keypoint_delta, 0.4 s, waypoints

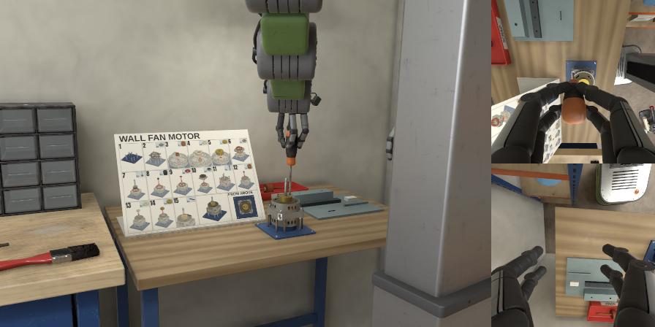R 492 217 1299, 0 100 0, -87 -1 -49, 90, tips 18 -53 146, 18 53 147, -18 53 147, -18 -53 147. L 134 178 1249, 0 100 0, 39 0 -92, 7, tips 19 12 146, 18 -11 146, -18 -10 146, -18 12 146. Base. Camera 423, 0 19 98, 100 -1 0

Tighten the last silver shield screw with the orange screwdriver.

R500500500504500502496500498t500500500i500500500m500501500r500500500 L500509501498501505504501493t498490496i505517492m505516493r505479491 B500500500
